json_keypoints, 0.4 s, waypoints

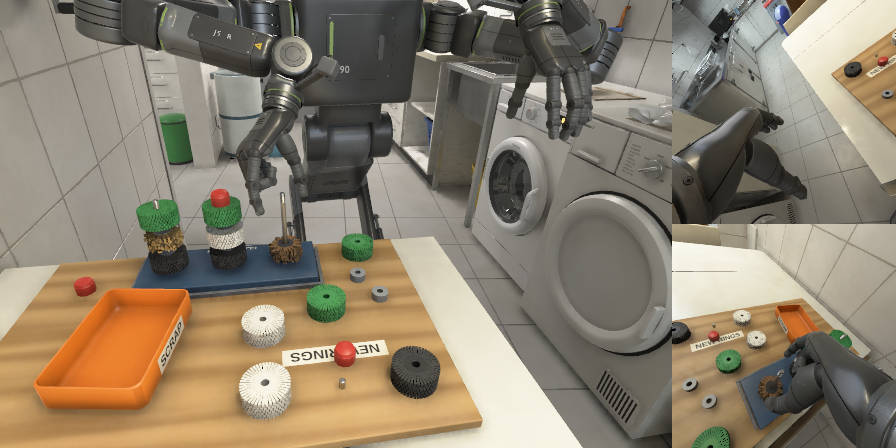R 463 -222 151, 28 20 -94, 57 -82 0, 49, tips 15 3 125, 15 90 125, 6 43 74, -10 40 66, -21 40 59. L 481 184 259, 0 0 -100, -100 0 0, 96, tips 15 12 123, 21 -106 124, 4 -106 125, -13 -107 122, -28 -104 102. Base. Camera 1025 -252 421, -85 18 -49, 20 98 1
{"right": {"points": [429.2, -245.6, 263.5, 443.2, -194.0, 150.7, 482.5, -250.3, 150.7], "thumb": [14.8, 3.1, 124.5], "index": [14.9, 90.2, 125.2], "middle": [6.2, 43.4, 74.0], "ring": [-10.2, 39.9, 66.0], "little": [-21.3, 39.7, 58.9]}, "left": {"points": [480.6, 183.7, 379.2, 422.5, 183.8, 259.3, 538.5, 183.8, 259.2], "thumb": [15.1, 12.0, 123.1], "index": [21.1, -105.7, 124.2], "middle": [4.0, -106.2, 125.3], "ring": [-12.5, -106.9, 121.5], "little": [-28.1, -104.4, 102.2]}, "base": [0.0, 0.0, 0.000]}

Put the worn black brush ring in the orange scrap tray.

{"right": {"points": [429.7, -245.7, 177.6, 443.4, -194.4, 64.7, 482.7, -250.7, 64.7], "thumb": [14.8, 3.2, 124.6], "index": [15.0, 89.6, 125.0], "middle": [6.2, 43.4, 74.1], "ring": [-10.2, 39.9, 66.1], "little": [-21.4, 38.7, 59.7]}, "left": {"points": [481.3, 184.0, 379.0, 423.2, 184.2, 259.0, 539.2, 184.1, 258.9]}, "base": [0.0, -0.1, 0.000]}
